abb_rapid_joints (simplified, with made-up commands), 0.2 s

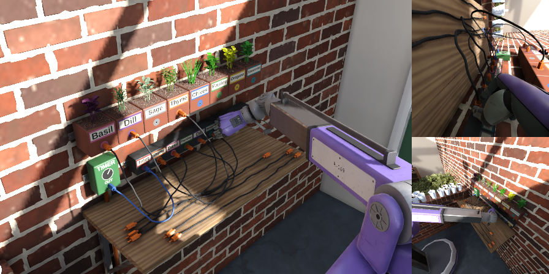R joints 32 80 244 59 -70 -151, 801 -278 90, 73 -6 -68, 8 100 -1, 0, tips 16 38 122, 16 61 122, 7 33 70, -8 28 64, -17 31 56. Torso joints 709. Base. Camera -41 696 878, 58 -62 -53, -73 -68 0
MoveAbsJ [32.0,79.6,244.4,58.6,-70.2,-151.2], v10, fine, tool0;
g_MoveTo 0.0;
Set_thumb [15.7,37.7,121.8];
Set_index [15.9,61.2,122.1];
Set_middle [6.6,32.7,69.9];
Set_ring [-7.7,28.4,63.9];
Set_little [-16.9,30.8,56.1];
Set_torso [709.2];
Set_base [0.0,0.0,0.0];

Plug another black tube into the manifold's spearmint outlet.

MoveAbsJ [31.8,79.6,249.8,58.5,-70.0,-151.1], v150, fine, tool0;
Set_thumb [16.4,52.2,115.7];
Set_index [18.0,46.5,117.9];
Set_middle [6.6,32.9,69.4];
Set_ring [-7.9,28.6,62.8];
Set_little [-16.2,31.1,57.2];
Set_base [0.1,0.0,0.0];
